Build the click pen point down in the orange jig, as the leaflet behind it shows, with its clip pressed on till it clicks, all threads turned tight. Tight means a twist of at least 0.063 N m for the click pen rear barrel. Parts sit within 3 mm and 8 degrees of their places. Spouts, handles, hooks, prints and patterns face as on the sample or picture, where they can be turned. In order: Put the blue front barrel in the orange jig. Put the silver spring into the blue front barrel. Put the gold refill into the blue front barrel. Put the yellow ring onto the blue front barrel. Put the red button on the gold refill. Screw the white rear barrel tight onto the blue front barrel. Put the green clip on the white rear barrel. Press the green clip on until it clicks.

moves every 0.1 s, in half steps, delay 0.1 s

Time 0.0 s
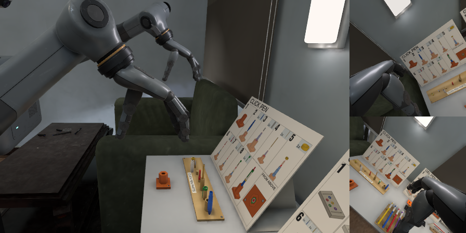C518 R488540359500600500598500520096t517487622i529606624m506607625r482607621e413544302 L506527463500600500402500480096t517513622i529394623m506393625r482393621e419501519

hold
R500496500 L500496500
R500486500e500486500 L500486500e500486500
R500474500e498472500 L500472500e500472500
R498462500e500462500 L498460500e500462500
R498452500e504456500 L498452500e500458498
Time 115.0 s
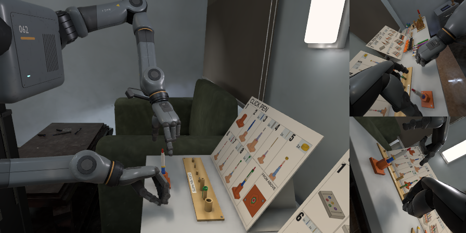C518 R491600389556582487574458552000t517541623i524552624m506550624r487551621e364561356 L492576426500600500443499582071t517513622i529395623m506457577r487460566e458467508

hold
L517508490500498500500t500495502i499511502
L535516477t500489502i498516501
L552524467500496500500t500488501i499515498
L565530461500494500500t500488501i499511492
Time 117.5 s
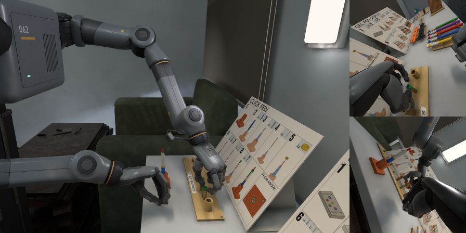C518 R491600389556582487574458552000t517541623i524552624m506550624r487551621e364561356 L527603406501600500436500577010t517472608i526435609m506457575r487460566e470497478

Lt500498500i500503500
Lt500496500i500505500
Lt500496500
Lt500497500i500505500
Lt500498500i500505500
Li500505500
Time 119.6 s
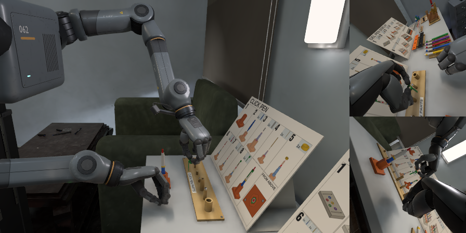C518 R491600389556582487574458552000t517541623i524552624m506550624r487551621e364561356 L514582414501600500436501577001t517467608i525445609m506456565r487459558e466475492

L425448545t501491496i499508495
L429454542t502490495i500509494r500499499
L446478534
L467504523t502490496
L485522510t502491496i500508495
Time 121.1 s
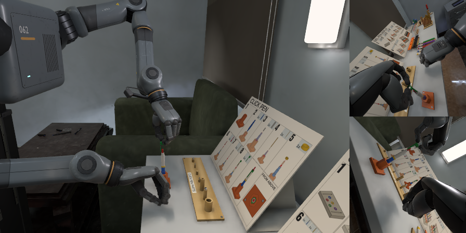C518 R491600389556582487574458552000t517541623i524552624m506550624r487551621e364561356 L493575426499600500434500575001t517467608i525445609m506456564r486457557e458466507

L498508500502492502500e505496491
L500512500500494502500e507504491
L502520500e508514497
L502524502
L502524502
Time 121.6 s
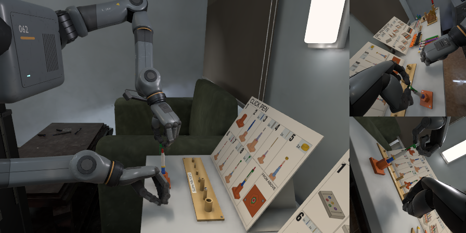C518 R491600389556582487574458552000t517541623i524552624m506550624r487551621e364561356 L493578426498600500429498570001t517467608i525445609m506456564r486457557e459467505

L502522500
L500514500
hold
hold
L500504500
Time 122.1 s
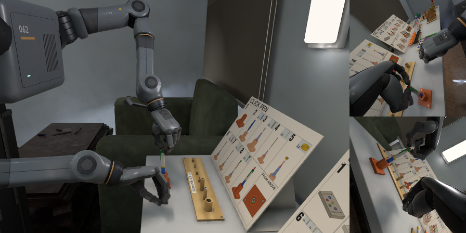C518 R491600389556582487574458552000t517541623i524552624m506550624r487551621e364561356 L493582427498600500429498570001t517467608i525445609m506456564r486457557e460471506

L500506500
L502506500
L502506500
L502504500498502502500
L502502500
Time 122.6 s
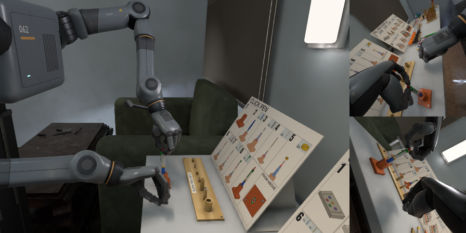C518 R491600389556582487574458552000t517541623i524552624m506550624r487551621e364561356 L493584427498600500429498571001t517467608i525445609m506456564r486457557e461473506

L502502502499502504500
L502502502
L502500500498500502500
L500500500498500500500
hold
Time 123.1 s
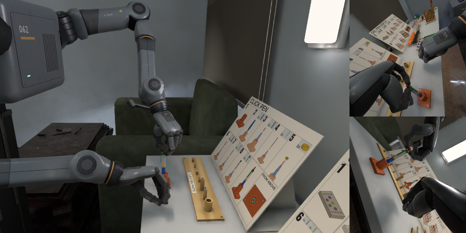C518 R491600389556582487574458552000t517541623i524552624m506550624r487551621e364561356 L494584427495600499430498571001t517467608i525445609m506456564r486457557e461473506

hold
hold
Lt502496499i500504498
Lt501499499i500501499
Lt500501500i500499500
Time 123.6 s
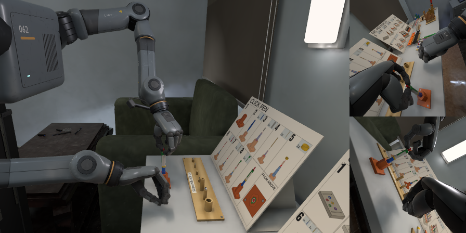C518 R491600389556582487574458552000t517541623i524552624m506550624r487551621e364561356 L494584427496600499430498571001t517467608i525445609m506456564r486457557e460474507

Li500498500
Lt499502500i500497500
Lt500503500i501495500m500501504r500501503
Lt500501500m500500506r500501505
Lm500500506r500501505
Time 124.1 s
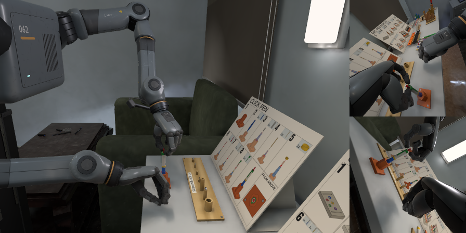C518 R491600389556582487574458552000t517541623i524552624m506550624r487551621e364561356 L494584427496600499430498571005t517470608i525440609m506456567r487458559e460474507

Lt500499500m500500506r500501505
L500498500500500498500r500501504
L500496498502500498500m500500503r500501503
L498496498501500496500r500500502
L498498500501500496500
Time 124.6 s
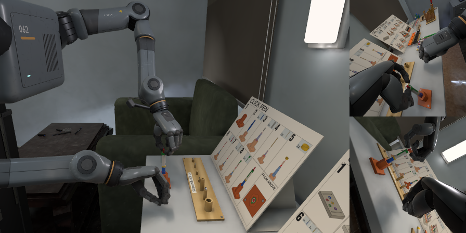C518 R491600389556582487574458552000t517541623i524552624m506550624r487551621e364561356 L494584427497600499430498571005t517469608i525439609m506456574r487460566e460473507

L498498500501500496500
hold
L500498500500500498500
hold
hold
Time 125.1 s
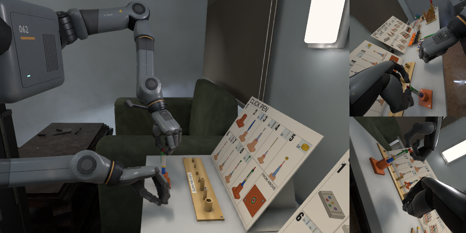C518 R491600389556582487574458552000t517541623i524552624m506550624r487551621e364561356 L494583427500600500430500571005t517469608i525439609m506456574r487459567e460473507

hold
Lt500495500i499505500
hold
Li499505500
Lt500497500i499506500
Lt500497500i499506500
Lt500501499i500501499
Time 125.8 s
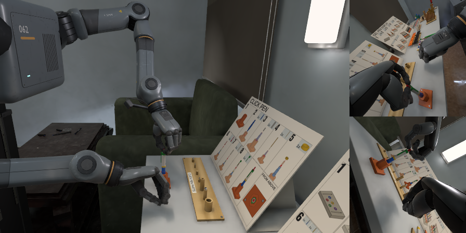C518 R491600389556582487574458552000t517541623i524552624m506550624r487551621e364561356 L494583427500600500430500571000t517464608i525445610m506456574r487459567e460473507

Lt501498498i500502498r500500499
Lt502495497i500504496m500500497r500500497
Lt502493497i500506496
Lt501494497m500500497r500500497
L500502500t501494497m500500497r500500497
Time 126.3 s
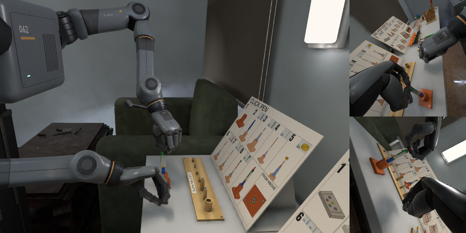C518 R491600389556582487574458552000t517541623i524552624m506550624r487551621e364561356 L494583427500600500430500571000t517464607i524447608m506456572r487459564e460473507

L500506500m500500497r500500497
L498508502m500500497r500500497
L498510502m500500497r500500497
L498512502
L500516502t502494498m500500497r500499498
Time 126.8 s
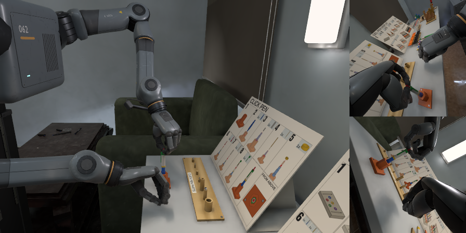C518 R491600389556582487574458552000t517541623i524552624m506550624r487551621e364561356 L494584427500600500430500571000t517463606i524447608m506456568r487459560e460475507

hold
L498516502
Lm500499498r500499499
hold
L499514504
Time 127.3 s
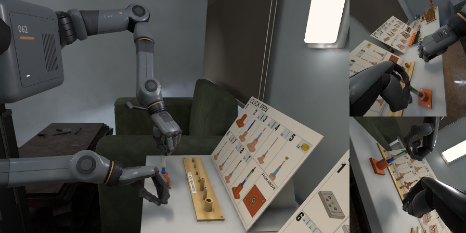C518 R491600389556582487574458552000t517541623i524552624m506550624r487551621e364561356 L494585427500600499430501571000t517463606i525447608m506456564r487458557e460475507

L499510504
L500504502
L500498500
L500494498
L500492498
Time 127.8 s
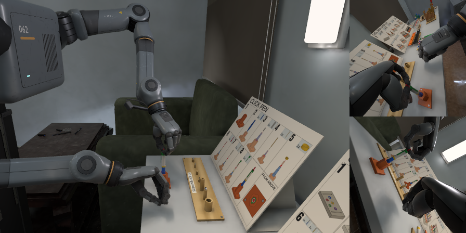C518 R491601389556582487574458552000t517541623i524552624m506550624r487551621e364561356 L493585427500600500430500571000t517463606i525447608m506455563r486458557e460475508

hold
L500498500
hold
hold
hold
Lt501497499i500503498
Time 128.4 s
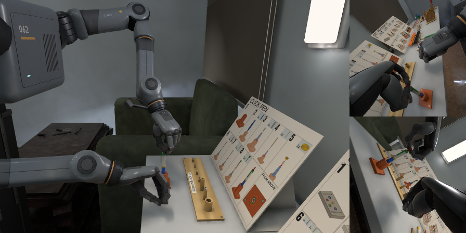C518 R491600389556582487574458552000t517541623i524552624m506550624r487551621e364561356 L494584427500600500430500571000t517463607i525447608m506455563r486458557e460474507

Lt500500499i500501500
Lt500501500i500499500
Lt500502500i500498500
Lt500502500i500497500
Lt500503500i500497500
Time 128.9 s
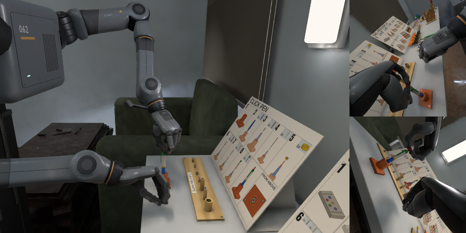C518 R491600389556582487574458552000t517541623i524552624m506550624r487551621e364561356 L494584427500600500430500571000t516465607i525445609m506455563r486458557e460474507

Lt501507501i501492500m500501504r500501504
Lt501505501m500500506r500501505
Li501494500m500500506r500501505
Lt500501500m500500506r500501505
L500504500m500500505r500501505
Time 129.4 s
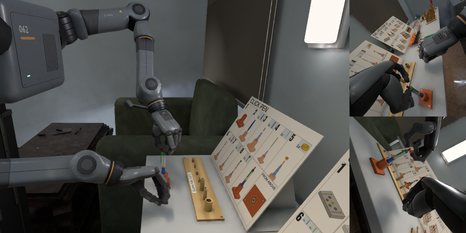C518 R491600389556582487574458552000t517541623i524552624m506550624r487551621e364561356 L494584427500600500430500571008t517471608i525436609m506456570r487459562e460474507

L500510502m500500504
L500512502
hold
hold
hold
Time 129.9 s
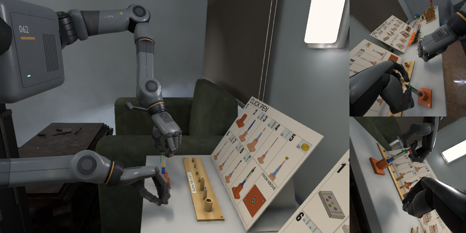C518 R491600389556582487574458552000t517541623i524552624m506550624r487551621e364561356 L494585427500600500430500571009t517471607i526436609m506456574r487460566e460476508

Lt500498500i500502500
Lt500495500i499505500
Lt500496500
Li499505500
Lt500498500i499505500
Li499505500
Lt500501500i500501500
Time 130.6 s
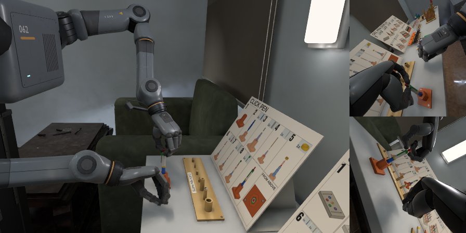C518 R491600389556582487574458552000t517541623i524552624m506550624r487551621e364561356 L494585427500600500430500571001t517467608i525442609m506456574r487460566e460476508

Lt501498498i500502498m500501499r500500499
Lm500501497r500500497
L500496500t501495498i500504498
L500490500m500500497r500500497
Lm500500497r500500497
